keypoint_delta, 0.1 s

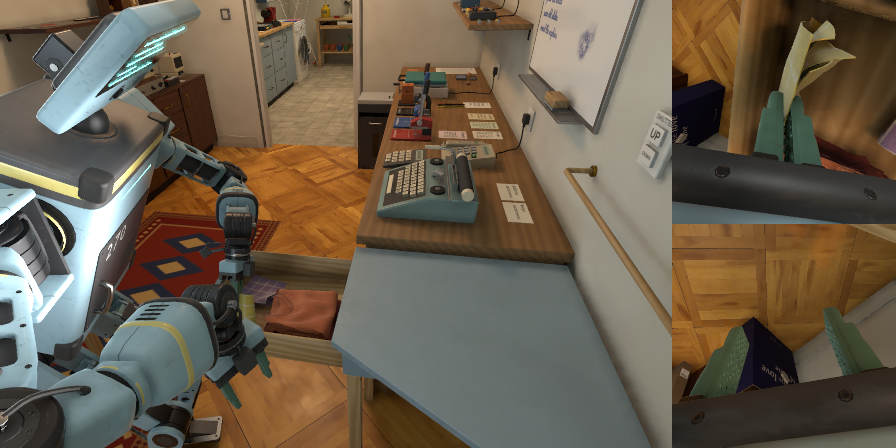R -185 649 446, 17 98 -3, 65 -9 76, 66. L -295 732 755, -9 89 -45, 17 45 87, 4. Base. Camera 1459, -2 55 84, 100 4 0

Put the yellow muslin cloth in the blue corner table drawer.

R500500500 L503509515498496493500500501 B500500500
